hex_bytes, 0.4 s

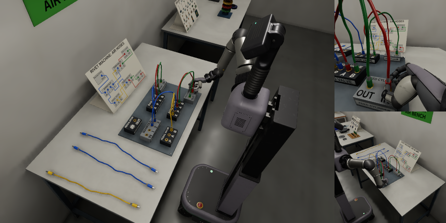R 208 1058 1103, -43 66 -62, -83 -2 55, 2, tips 14 28 91, 16 48 93, 6 37 53, -8 36 47. Base. Camera 1118, 3 76 65, 100 -4 0

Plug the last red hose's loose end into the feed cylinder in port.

7CD7F78308FC80F716FFF800800800800800800800800800800800800800800800
